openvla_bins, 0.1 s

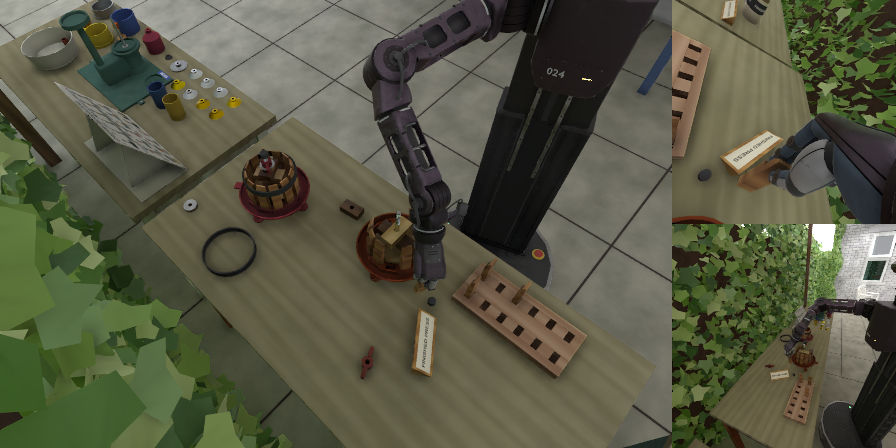R 201 116 972, -4 47 88, 15 87 -46, 4, tips 11 29 104, 20 43 106, 5 46 105, -8 34 48, -18 35 43. Base. Camera 1082, -7 -55 -83

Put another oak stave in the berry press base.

115 118 138 133 136 146 0 128 128 128 128 128 128 128 128 128 128 128 128 128 128 128 128 128 128
